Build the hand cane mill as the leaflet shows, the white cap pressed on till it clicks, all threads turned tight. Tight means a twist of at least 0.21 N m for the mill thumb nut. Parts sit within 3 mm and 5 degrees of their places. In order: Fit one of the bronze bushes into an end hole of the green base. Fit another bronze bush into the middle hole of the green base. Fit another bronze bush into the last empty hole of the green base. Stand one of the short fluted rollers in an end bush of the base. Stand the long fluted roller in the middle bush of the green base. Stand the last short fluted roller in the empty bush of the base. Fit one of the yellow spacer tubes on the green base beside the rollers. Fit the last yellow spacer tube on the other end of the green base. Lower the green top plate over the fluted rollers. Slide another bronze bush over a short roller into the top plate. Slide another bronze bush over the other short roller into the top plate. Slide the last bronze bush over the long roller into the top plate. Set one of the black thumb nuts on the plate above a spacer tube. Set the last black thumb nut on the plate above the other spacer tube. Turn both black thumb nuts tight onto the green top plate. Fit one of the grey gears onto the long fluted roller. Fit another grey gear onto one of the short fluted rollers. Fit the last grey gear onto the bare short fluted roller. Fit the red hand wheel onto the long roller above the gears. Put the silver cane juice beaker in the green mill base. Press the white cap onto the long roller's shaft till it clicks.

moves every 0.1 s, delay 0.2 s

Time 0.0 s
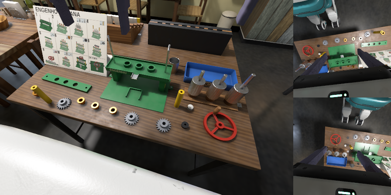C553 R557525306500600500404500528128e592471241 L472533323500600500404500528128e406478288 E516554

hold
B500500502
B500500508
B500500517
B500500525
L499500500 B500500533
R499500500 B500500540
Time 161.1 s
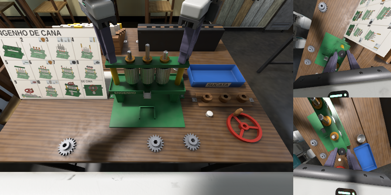C555 R532569341500600500537500593039e590504293 L468569341500600500427500568039e408513296 E500555

R500500500500442500500 L500500500500442499500
R500501500500442500500 L500500500499442500500e501493498
R500500500500442500500 L500500500499442500500
R501500500500443500500 L500500500500443500500
R500500500500443500500e500505501 L500500500500443500500e500492497
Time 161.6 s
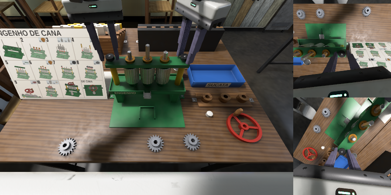C555 R532569341500600500432500573039e591509295 L468569341500600500407500464039e409509295 E500555

R500500500500442500500 L500499500500442500500
R500500500500442500500 L500499500500442500500
R500500500500446500461 L500500500500446500461e501492497
R500500500500467500500 L500501500500467500500
R500500500500489500500 L500500500500489500500
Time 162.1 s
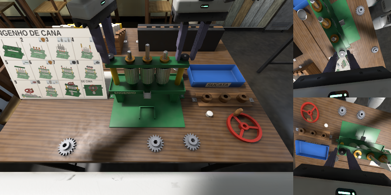C555 R532569341500600500403500474039e591512296 L468569341500600500489500401039e410505294 E500555

hold
hold
hold
R500500500500504500500 L500500500500504500500
R500500500500525499500 L500500500500525500500
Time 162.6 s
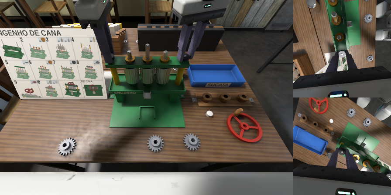C554 R532569341500600500406500465028e591512296 L468569341500600500498500400028e410505294 E500555

R500501500500547499500e499492498 L500500500500547500500
R500501500500556500500 L500500500500556500500
R500501500500557500500 L500500500500558500500e498506501
R500501500500558500500 L500500500500558500500
R500501500500558500500 L500500500500558500500
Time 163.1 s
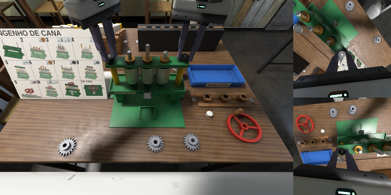C555 R532569341500600500410500544028e591510295 L468569341500600500426500433028e409508295 E500555

R500501500500558500500e498491498 L500500500500558500500e499506501
R500501500500558500500 L500500500500558500500
R500501500500558500500 L500500500500558500500
R500501500500558500500 L500500500500557500500e499504501
R500501500500558500500 L500500500500557500500
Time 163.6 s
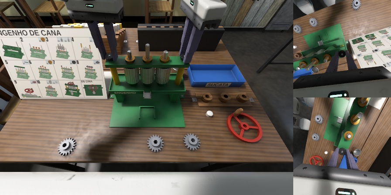C555 R532569341500600500500500600028e591505294 L468569341500600500407500537028e408512296 E500555

R500501500500558500500 L500500500500558500500
R500501500500558500500e497490497 L500500500500558500500e500505501
R500501500500558500500 L500500500500558500500
R500501500500558500500 L500500500500558500500
R500501500500558500500e497490496 L500500500500558500500e500503501
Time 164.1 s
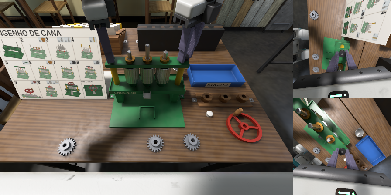C554 R532569341500600500590500543028e589501292 L468569341500600500492500600028e408515297 E500555

R500501500500557500500 L500500500500558500500
R500501500500557500500 L500500500500558500500
R500501500500558500500 L500500500500558500500e501502501
R500501500500558500500e495488495 L500500500500558500500
R500501500500558500500 L500500500500558500500
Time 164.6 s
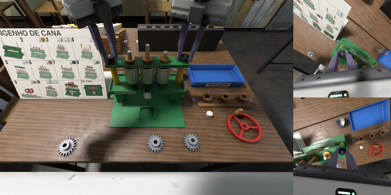C555 R532569341500600500579500439028e587496290 L468569341500600500586500551028e409517297 E500555

R500501500500558500500 L500500500500558500500
R500501500500558500500 L500500500500558500500
R500501500500554500500e492487494 L500500500500554500500e500501500
R500501500500533500500 L500500500500533500500
R500501500500511500500 L500500500500511500500
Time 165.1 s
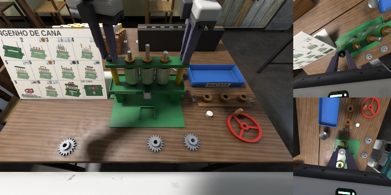C555 R532569341500600500482500402028e583489288 L468569341500600500585500447028e409519298 E500555

hold
hold
R500501500500499500510 L500500500500500500510
hold
hold
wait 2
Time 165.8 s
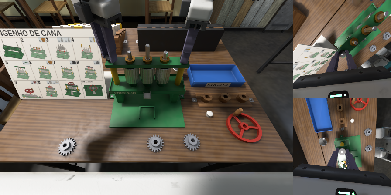C555 R532569341500600500472500404028e583488287 L468569341500600500579500439028e409519298 E500555

hold
R500499500500496500500 L500500501500496500500
R500499500500475500500 L500500501500475500500
R500499501500453500500 L500500500500453500500
R500500501500444500500 L500500500500444500500e498496498
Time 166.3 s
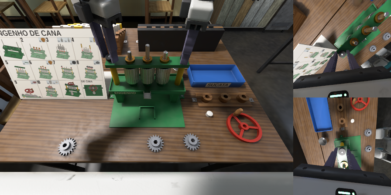C555 R532570341500600500480500402038e584489288 L468569341500600500584500445038e409519298 E500555

R500500500500442500500 L500500500500443500500
R500500500500442500500 L500500500500442500500
R500501500500442500500 L500501499500442500500e500495499
R500501500500442500500 L500501500500442500500
R500500500500443501500e505508502 L500499500500442500500
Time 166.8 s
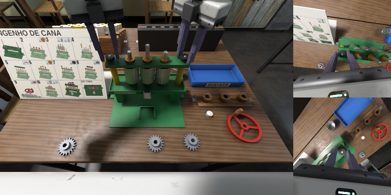C555 R532569341500600500577499436038e587496291 L468569341500600500588500548038e408517297 E500555

R500500500500443501500 L500500500500442500500
R500500500500442500500 L500500500500442500500e500494499
R500500500500442500500 L500500500499442500500
R500500500500442500500 L500500500499443500500
R500501499500442500500 L500500500500443500500e500494498
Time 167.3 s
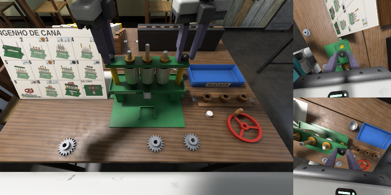C555 R532570341500600500591500541038e589502292 L468569341500600500496500600038e408515297 E500555

R500500500500442500500 L500500500500442500500
R501500500500443500500e502506502 L500500499500442500500
R500500500500443500500 L500500500500442500500
R500500500500442500500 L500500500500442500500e500493498
R500500500500442500500 L500500500500442500500
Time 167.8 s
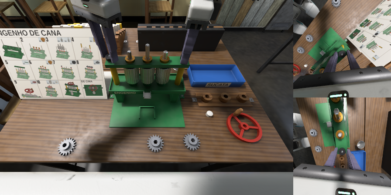C555 R532570341500600500504500600038e591506294 L468569341500600500409500540038e408512296 E500555

R500500500500442500500 L500499500500442500500e501493498
R500500500500442500500 L500500500500442499500
R500500501500442500500e499504502 L500500500500443499500e501492497
R500500500500442500500 L500500500500443500500
R500500500500443500500 L500500500500442500500
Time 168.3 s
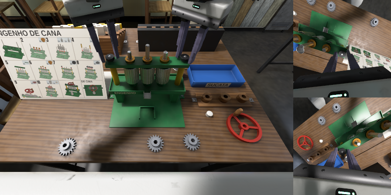C555 R532570341500600500412500547038e591510295 L468569341500600500424500435038e409508294 E500555

R500500500500447499462 L500500500500446500462
R500500500500467499500 L500500500500467500500e501494498
R500500500500488500500 L500500500500489500500
hold
hold
